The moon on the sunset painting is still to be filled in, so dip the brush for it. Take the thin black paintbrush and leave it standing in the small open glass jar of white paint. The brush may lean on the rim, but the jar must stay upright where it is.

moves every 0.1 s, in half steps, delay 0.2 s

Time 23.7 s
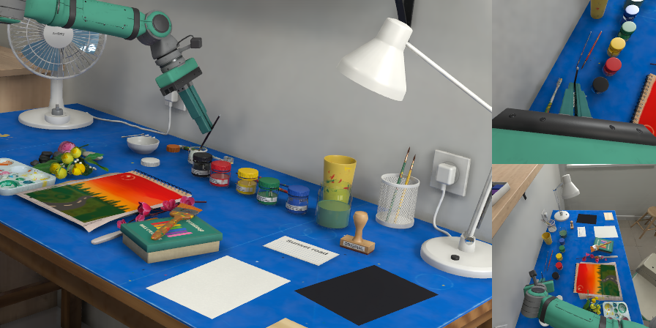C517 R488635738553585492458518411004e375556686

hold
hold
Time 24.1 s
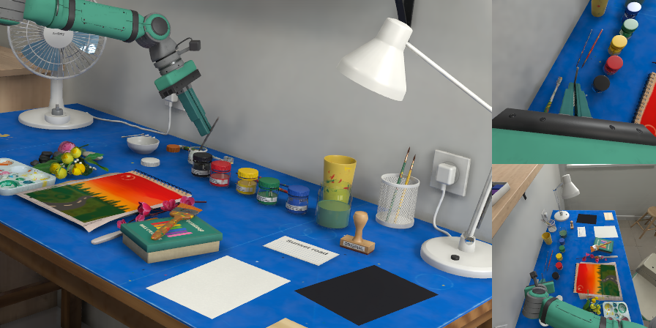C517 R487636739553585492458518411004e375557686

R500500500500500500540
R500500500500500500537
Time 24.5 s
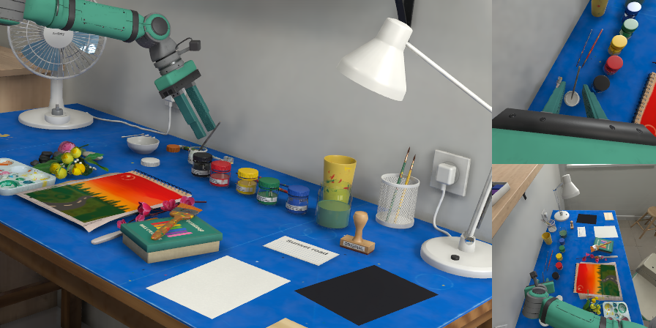C517 R487636739553585492458518411042e375557686

R490484501
R479468501
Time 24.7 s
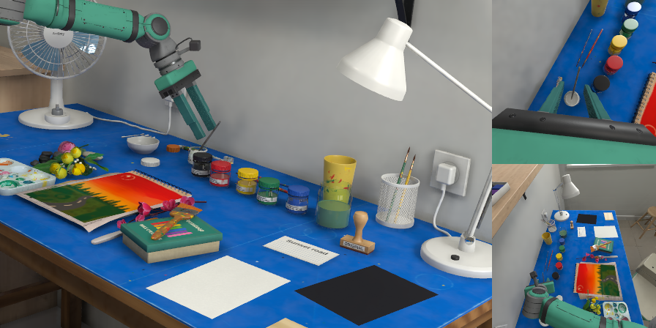C517 R487636739553585492458518411050e375557686

R459446497
R442430490
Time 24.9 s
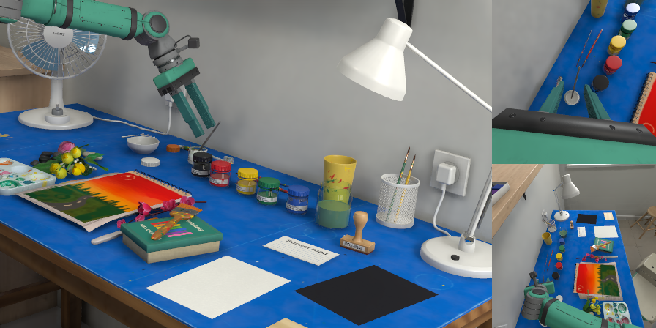C517 R486633739553585493459518411050e373556687

R430424486
R432430479498502501500
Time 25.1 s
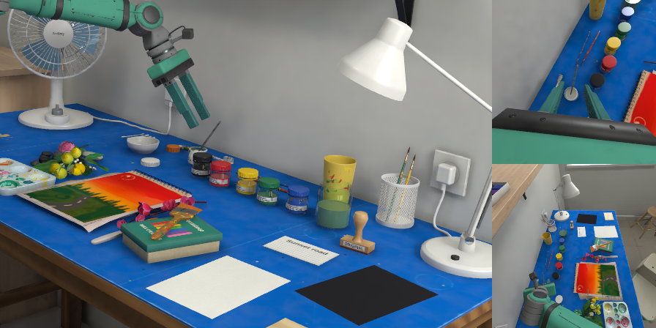C517 R481627738553585493459518411050e366553690

R442446479
R460464482
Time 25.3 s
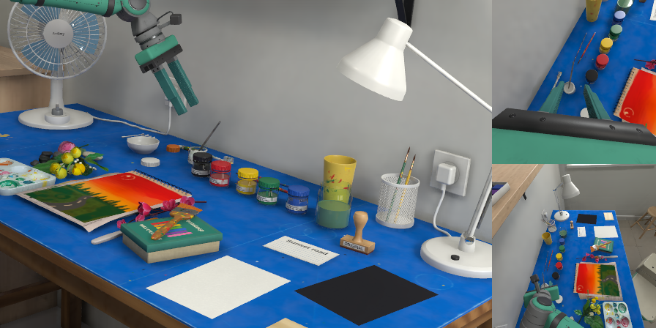C517 R473619737553585493459519411050e354547694

R479482488
hold
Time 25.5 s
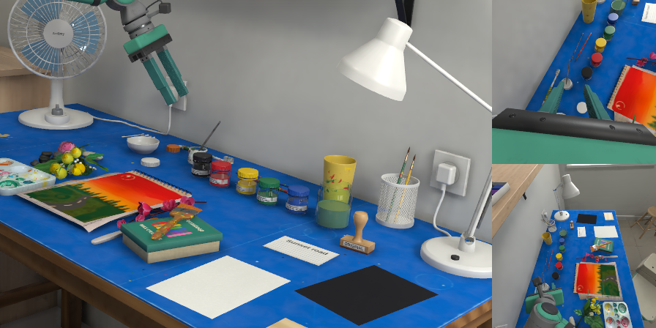C517 R468614735553585493458518411050e346543696

R498500501
R499500503
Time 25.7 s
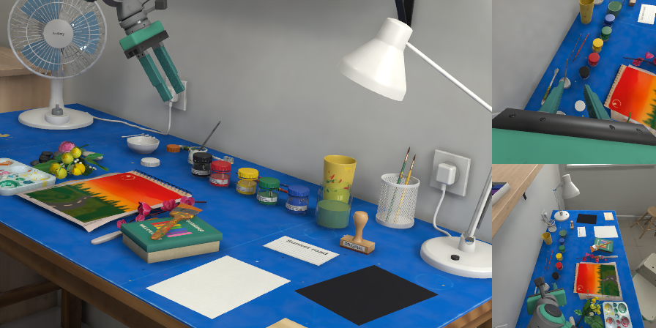C517 R466612733553585492458518411050e342542696

hold
hold
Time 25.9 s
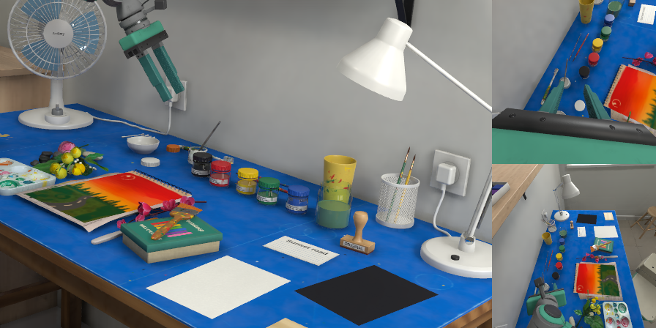C517 R466612734553585492458518411050e342542696

hold
R505498496
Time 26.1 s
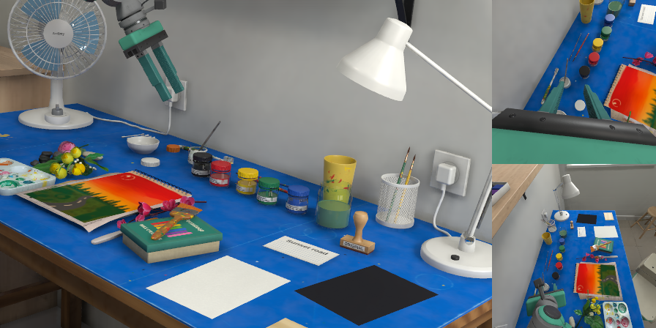C517 R466612734553585492458518411050e342542696

hold
R502500499
